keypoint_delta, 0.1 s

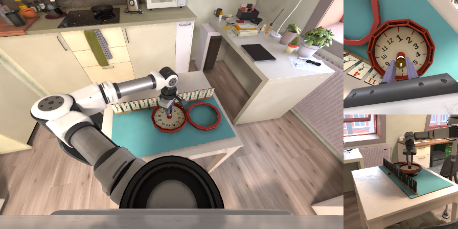R -13 548 419, 1 100 0, -47 0 -88, 26. Base. Head 0 54. Camera 1416, 0 81 59, 100 0 0

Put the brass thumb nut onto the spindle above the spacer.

R498501501495500468505500528
